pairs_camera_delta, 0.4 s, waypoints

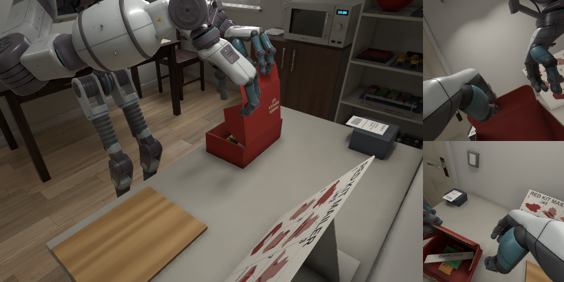R 62 -107 755, 2 59 80, 79 48 -38, 49, tips 21 23 153, 30 93 154, 6 93 154. L 146 -212 858, 40 92 1, -60 25 76, 0, tips 22 -50 152, 30 -67 155, 6 -67 154. Base. Camera 565, -2 -84 -54

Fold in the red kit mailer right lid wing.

R: position x=-2 y=+2 z=+0 rotation rx=-0.4 ry=+0.2 rz=-0.1 grip=+1 thumb thumb_x=+0 thumb_y=-1 thumb_z=+0 index index_x=+0 index_y=+1 index_z=+0 middle middle_x=-1 middle_y=+1 middle_z=+0 | L: position x=-14 y=+17 z=+23 rotation rx=-9.5 ry=+6.5 rz=-14.2 thumb thumb_x=+3 thumb_y=-32 thumb_z=-15 index index_x=-1 index_y=+26 index_z=-13 middle middle_x=+1 middle_y=+10 middle_z=-5 | base forward=+0 left=+0 turn_left=+0.0
